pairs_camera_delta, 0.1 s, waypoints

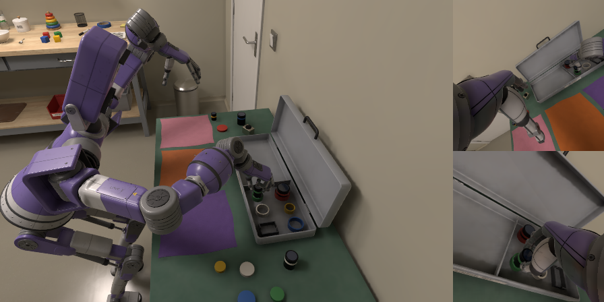R 116 132 1009, 0 77 64, 100 0 -1, 25, tips 15 26 124, 24 66 126, 5 65 125, -10 43 56. L -162 -249 998, 0 77 64, -98 11 -13, 96, tips 15 12 123, 21 -106 124, 4 -106 125, -13 -107 122. Base. Camera 1613, 0 -77 -64

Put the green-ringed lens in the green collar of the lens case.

R: position x=+0 y=+4 z=+3 rotation rx=+0.1 ry=-0.1 rz=+0.2 grip=-14 thumb thumb_x=+2 thumb_y=+22 thumb_z=-6 index index_x=-2 index_y=-12 index_z=-3 middle middle_x=+0 middle_y=-10 middle_z=-4 ring ring_x=+0 ring_y=+0 ring_z=+0 | L: position x=+0 y=+0 z=+0 | base forward=+0 left=+0 turn_left=+0.0
